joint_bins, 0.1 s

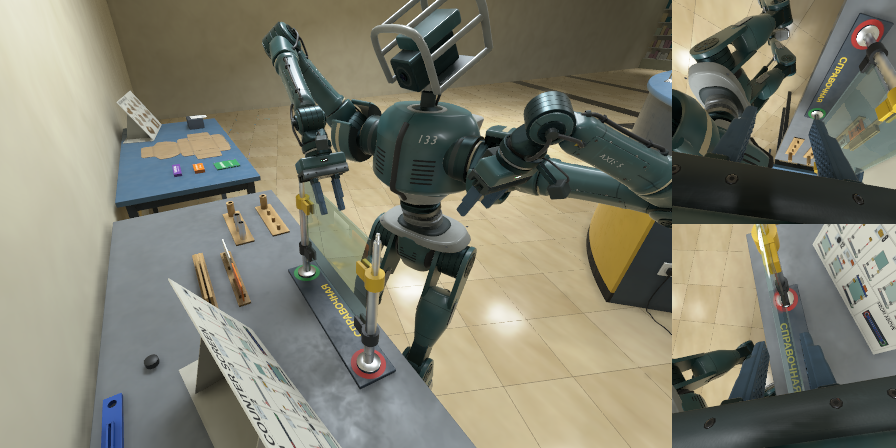R joints 153 31 -137 130 137 -25 172, 357 -35 345, 21 52 -83, 93 -37 0, 34. L joints 127 82 -90 130 141 -99 -50, 237 243 404, -16 -40 -90, 94 -35 -1, 56. Torso joints 427. Base. Camera 862 435 721, -63 -57 -52, -67 74 0

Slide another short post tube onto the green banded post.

133 136 131 127 131 117 126 78 128 128 128 128 128 128 128 130 128 128 128 128
